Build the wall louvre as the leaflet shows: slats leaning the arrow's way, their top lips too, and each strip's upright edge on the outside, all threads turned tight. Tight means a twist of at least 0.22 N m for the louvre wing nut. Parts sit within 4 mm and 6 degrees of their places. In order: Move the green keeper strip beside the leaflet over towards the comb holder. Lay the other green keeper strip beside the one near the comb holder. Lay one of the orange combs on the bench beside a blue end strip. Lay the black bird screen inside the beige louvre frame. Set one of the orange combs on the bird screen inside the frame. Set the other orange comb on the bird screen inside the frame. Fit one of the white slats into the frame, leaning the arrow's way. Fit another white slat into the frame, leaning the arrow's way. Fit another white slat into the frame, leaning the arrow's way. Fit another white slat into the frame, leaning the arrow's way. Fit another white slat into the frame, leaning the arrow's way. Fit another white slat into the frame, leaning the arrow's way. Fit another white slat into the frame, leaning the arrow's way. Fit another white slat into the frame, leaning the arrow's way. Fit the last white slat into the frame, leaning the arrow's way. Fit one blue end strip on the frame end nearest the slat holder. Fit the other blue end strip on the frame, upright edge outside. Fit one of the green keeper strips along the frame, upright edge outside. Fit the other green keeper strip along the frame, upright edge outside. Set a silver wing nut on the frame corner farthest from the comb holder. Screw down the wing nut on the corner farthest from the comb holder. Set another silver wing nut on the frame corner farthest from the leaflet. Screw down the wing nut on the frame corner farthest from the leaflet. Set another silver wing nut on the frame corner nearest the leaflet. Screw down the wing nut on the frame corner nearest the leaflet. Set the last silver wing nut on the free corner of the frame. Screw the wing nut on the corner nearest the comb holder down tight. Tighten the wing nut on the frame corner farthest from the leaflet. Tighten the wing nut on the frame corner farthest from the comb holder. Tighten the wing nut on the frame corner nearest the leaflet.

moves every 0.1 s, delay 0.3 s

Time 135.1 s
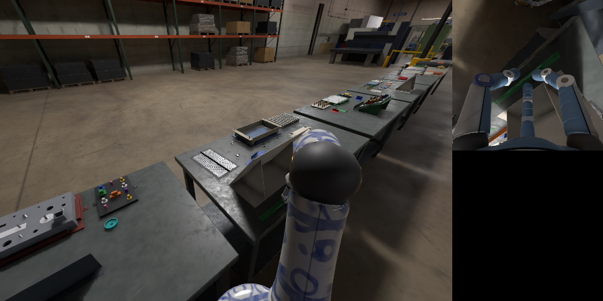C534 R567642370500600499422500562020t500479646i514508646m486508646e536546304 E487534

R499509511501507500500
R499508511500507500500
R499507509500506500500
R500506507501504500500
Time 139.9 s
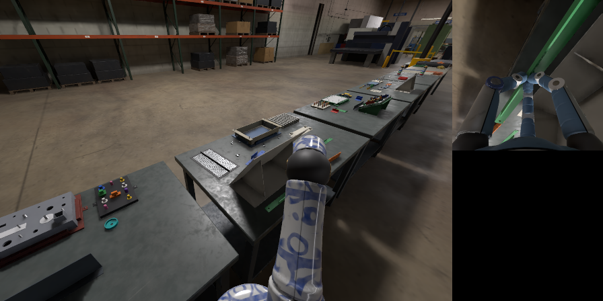C534 R584651395500600500439500579000t500491646i505504646m495504646e547565327 E487534

hold
B500499500
B501497501
B502493502
B503488503
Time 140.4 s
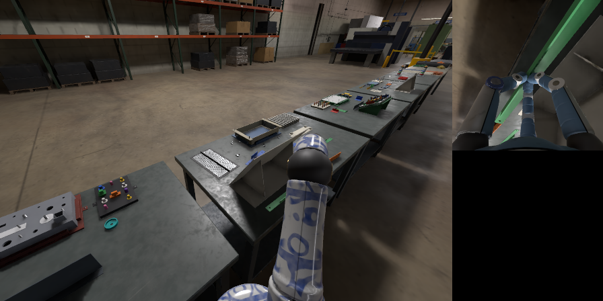C534 R585651395500600500439500579000t500491646i505504646m495504646e547565326 E487534

B505484503
B506481504
B507477505
B507473506
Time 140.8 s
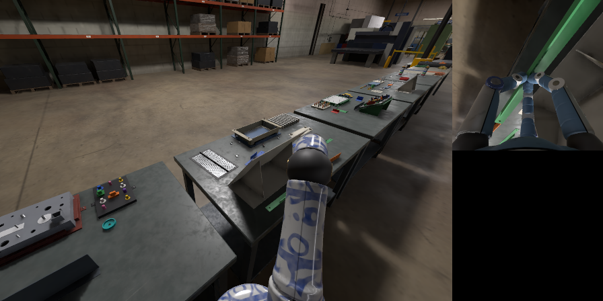C534 R585651395500600500439500579000t500491646i505504646m495504646e546565326 E487534

B508470507
B510467508
B511463508
B512459509
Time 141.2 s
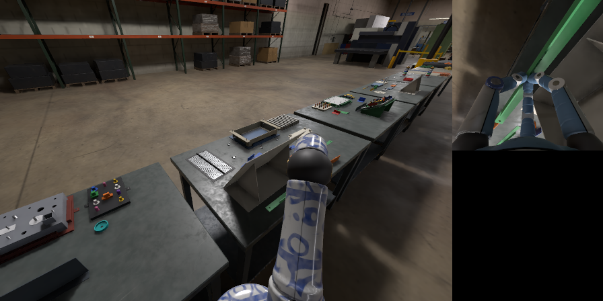C534 R585651395500600500439500579000t500491646i505504646m495504646e546565326 E487534

B513456510
B514453511
B514451511
B515448511
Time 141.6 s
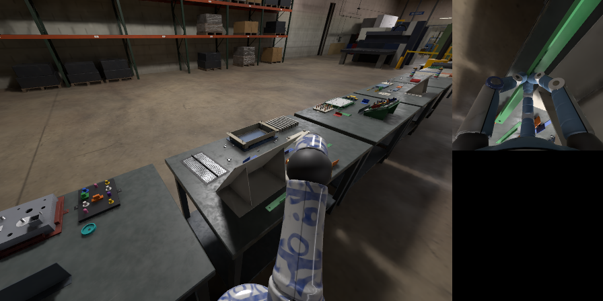C534 R585651395500600500439500579000t500491646i505504646m495504646e545565325 E487534

B516445512
B517442513
B518440514
B519438514
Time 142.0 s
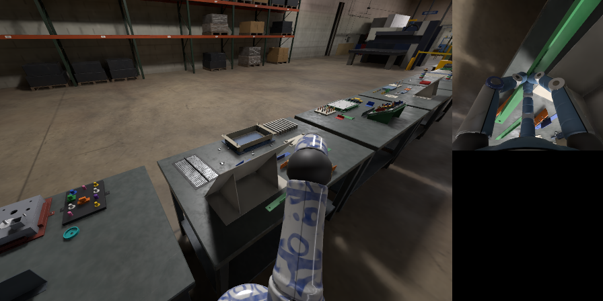C534 R585651395500600500439500579000t500491646i505504646m495504646e547565326 E487534

B519436514
B519435515
B520434515
B520432515
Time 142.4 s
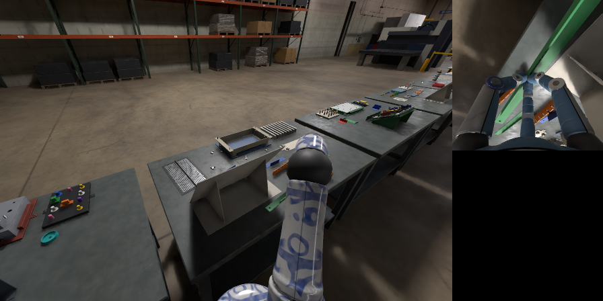C534 R585651395500600500439500579000t500491646i505504646m495504646e547565326 E487534

B520431515
B521430516
B522430516
B522429516
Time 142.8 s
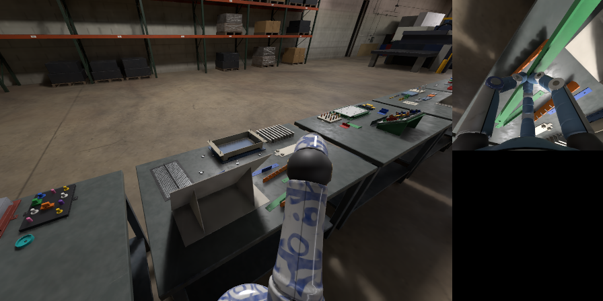C534 R585651395500600500439500579000t500491646i505504646m495504646e547565326 E487534

B521428516
B521428516
B521430516
B521430516
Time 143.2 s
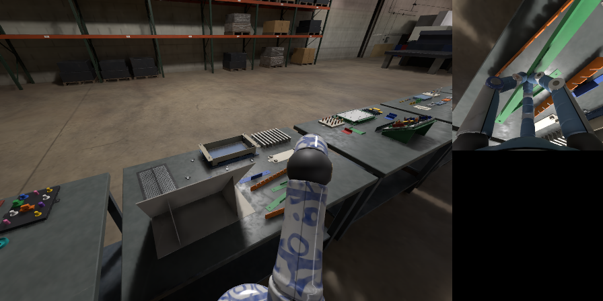C534 R585651395500600500439500579000t500491646i505504646m495504646e547565326 E487534

B521430516
B521430516
B520432515
B520433515
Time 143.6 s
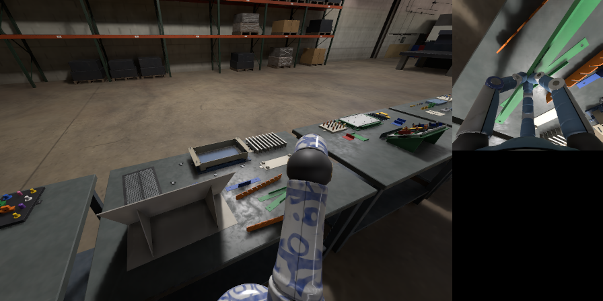C534 R585651395500600500439500579000t500491646i505504646m495504646e547565327 E487534

B520435515
B519437514
B518438514
B517441513
